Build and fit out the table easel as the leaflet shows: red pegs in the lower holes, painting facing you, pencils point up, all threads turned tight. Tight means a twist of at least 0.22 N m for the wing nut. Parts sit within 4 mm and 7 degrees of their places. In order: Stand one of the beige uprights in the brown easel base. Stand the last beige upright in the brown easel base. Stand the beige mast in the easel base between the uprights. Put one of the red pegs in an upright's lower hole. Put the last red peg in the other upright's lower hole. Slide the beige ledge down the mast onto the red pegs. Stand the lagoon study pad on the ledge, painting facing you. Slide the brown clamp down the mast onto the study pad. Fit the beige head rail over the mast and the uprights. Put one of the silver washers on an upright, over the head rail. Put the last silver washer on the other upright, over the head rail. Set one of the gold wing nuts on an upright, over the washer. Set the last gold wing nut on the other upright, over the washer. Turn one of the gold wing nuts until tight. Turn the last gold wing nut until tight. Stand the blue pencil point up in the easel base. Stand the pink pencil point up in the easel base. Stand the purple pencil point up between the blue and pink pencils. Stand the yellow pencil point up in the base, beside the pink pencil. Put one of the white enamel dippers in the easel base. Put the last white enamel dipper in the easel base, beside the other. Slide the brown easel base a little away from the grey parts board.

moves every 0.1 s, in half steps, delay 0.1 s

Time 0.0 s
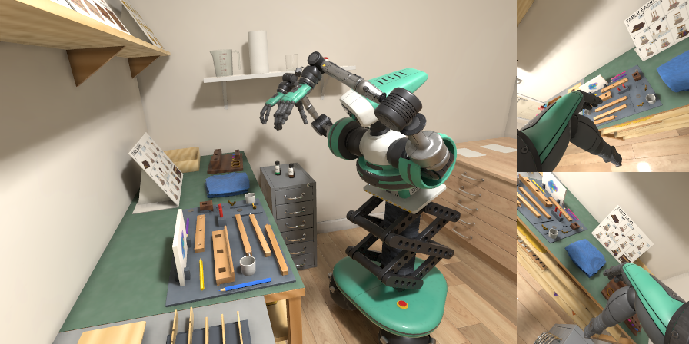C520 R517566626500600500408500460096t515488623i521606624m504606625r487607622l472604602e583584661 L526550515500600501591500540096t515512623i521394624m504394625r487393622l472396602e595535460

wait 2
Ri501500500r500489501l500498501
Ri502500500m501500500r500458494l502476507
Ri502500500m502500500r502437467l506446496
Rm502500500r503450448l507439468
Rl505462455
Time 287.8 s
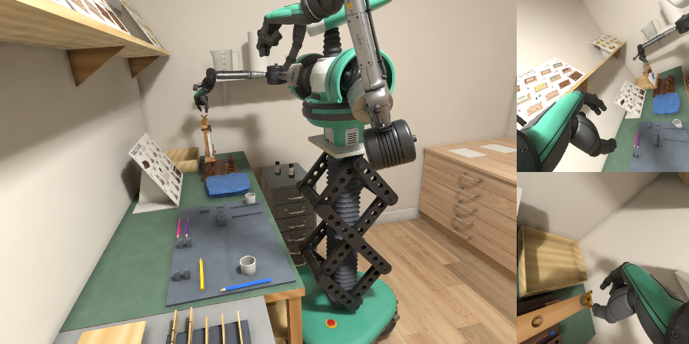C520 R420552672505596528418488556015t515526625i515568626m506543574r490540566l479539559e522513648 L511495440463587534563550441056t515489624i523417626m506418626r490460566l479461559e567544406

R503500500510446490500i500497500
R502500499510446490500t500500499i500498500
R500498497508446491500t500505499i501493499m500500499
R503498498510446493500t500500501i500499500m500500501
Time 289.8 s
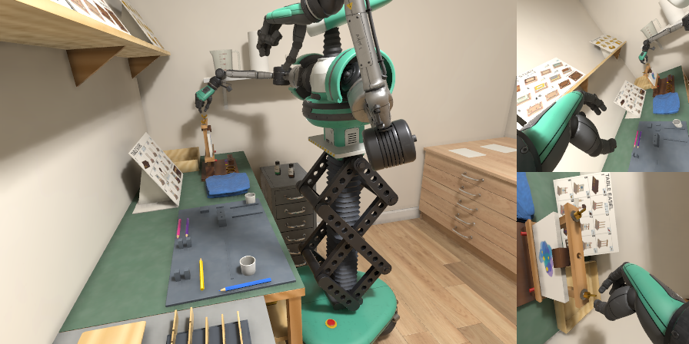C520 R420553670471586542428509431006t515531624i516561625m506544575r490540566l479539559e530515651 L511495440463587534563550441056t515489624i523417626m506418626r490460566l479461559e567544406

R506508501501504502500
R508518501503504500500
R508528501502500499500
R504530502499502498500
R499522498499530498500
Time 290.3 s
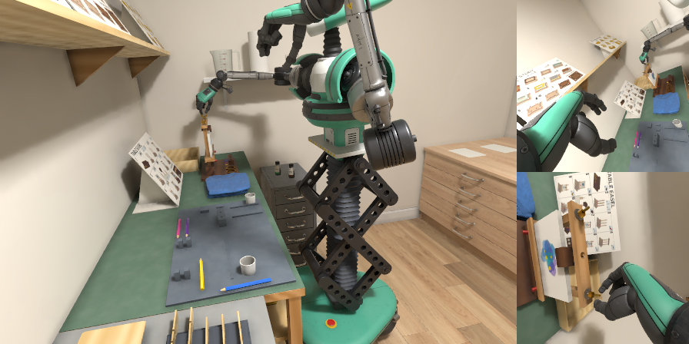C520 R421557670471586543427510432006t515532624i516561625m506544575r490540566l479539559e532515652 L511495440463587534563550441056t515489624i523417626m506418626r490460566l479461559e567544406

R495510496500564500500
R491500494496588498500
R489498498488602497500
R490496503483594498500i499500500
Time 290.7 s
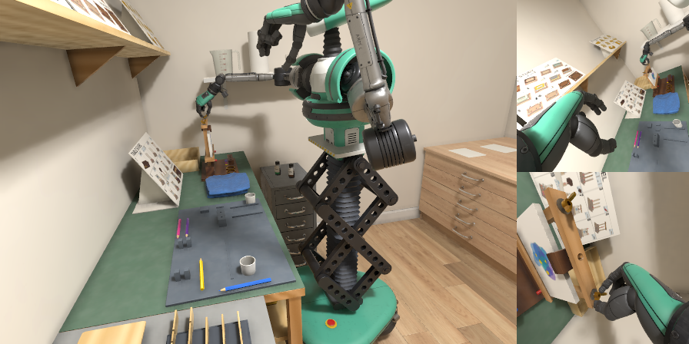C520 R421559670494587549405510470007t515531625i516562626m506544575r490540566l479539559e528515650 L511495440463587534563550441056t515489624i523417626m506418626r490460566l479461559e567544406

R500500500500500500500i499500500
hold
Rt501502500
Rt500501500
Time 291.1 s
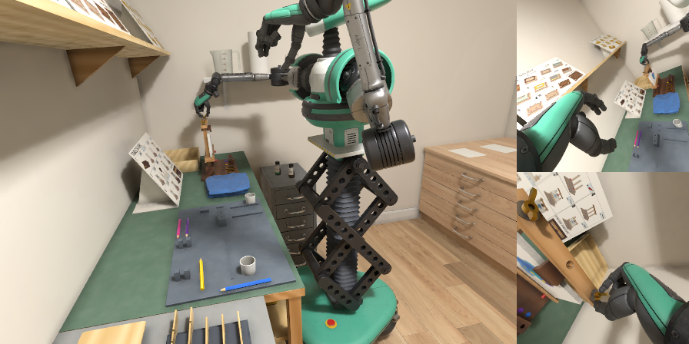C520 R421559670499588548403510480007t515531625i515562626m506544575r490540566l479539559e528515650 L511495440463587534563550441056t515489624i523417626m506418626r490460566l479461559e567544406

hold
hold
R500500500500482507500
R504502499502454519500
